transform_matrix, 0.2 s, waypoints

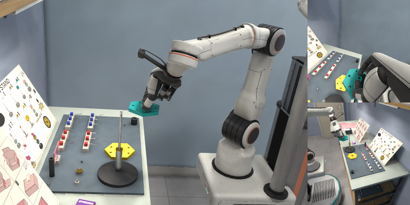R 452 57 245, 34 -5 -94, -13 -99 0, 7, tips 25 46 154, 26 84 156, 9 64 88, -14 60 80, -31 60 73. Base. Camera 543 1111 721, -11 -91 -40, -99 8 9
matrix: 0.930 -0.134 0.342 0.452 -0.124 -0.991 -0.049 0.057 0.346 0.004 -0.938 0.245; gripper: 0.007; thumb: 0.025 0.046 0.154; index: 0.026 0.084 0.156; middle: 0.009 0.064 0.088; ring: -0.014 0.060 0.080; little: -0.031 0.060 0.073
base: 0.000 0.000 0.000

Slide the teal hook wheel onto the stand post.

matrix: 0.932 -0.124 0.340 0.456 -0.117 -0.992 -0.040 0.097 0.342 -0.002 -0.940 0.275; gripper: 0.000; thumb: 0.025 0.055 0.150; index: 0.027 0.074 0.151; ring: -0.015 0.060 0.079; little: -0.030 0.059 0.073
